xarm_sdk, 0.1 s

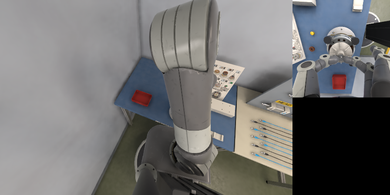R 374 -26 163, 0 0 -100, -98 19 0, 12, tips 0 -19 157, 30 95 176, 0 15 160, -30 95 176. Base. Camera 3 170 873, 46 10 -88, 21 -98 0
arm.set_servo_cartesian([373.9, -25.8, 162.6, 179.8, 0.2, -100.9])
arm.set_gripper_position(64)
arm.move_thumb(0.0, -19.4, 157.5)
arm.move_index(30.3, 94.8, 176.2)
arm.move_middle(0.0, 15.4, 160.1)
arm.move_ring(-30.3, 95.3, 175.9)
base.move(0.0, 0.0, 0.0)

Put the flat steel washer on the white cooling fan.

arm.set_servo_cartesian([373.9, -25.7, 159.5, 179.9, 0.2, -100.8])
arm.set_gripper_position(0)
arm.move_thumb(0.0, -15.2, 155.2)
arm.move_index(30.3, 95.6, 175.8)
arm.move_middle(0.0, 7.8, 156.5)
arm.move_ring(-30.3, 95.0, 176.0)
